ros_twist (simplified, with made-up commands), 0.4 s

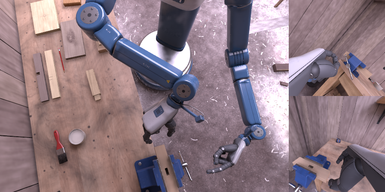R 784 286 1063, 31 31 -90, 75 -66 3, 45, tips 21 20 177, 21 112 178, 9 62 105, -14 57 93, -30 55 85. L 723 553 880, 41 -89 -19, -91 -40 -11, 0, tips 46 -111 134, 41 -156 173, 7 -57 91, -14 -53 83, -31 -53 77. Camera 847 245 1886, -23 -12 -97, -48 88 0

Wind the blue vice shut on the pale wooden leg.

finished: true
